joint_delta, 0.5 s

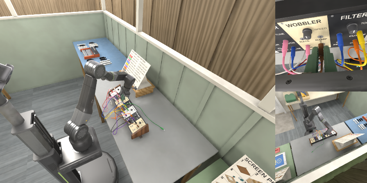R joints -29 42 75 13 79 -152, 489 219 119, -35 7 -94, -8 -100 -4, 10. Torso joints 461. Base. Camera 164 -660 1012, 37 66 -65, 88 -47 2

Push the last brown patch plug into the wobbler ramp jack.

R502515496500490496491 B500500500
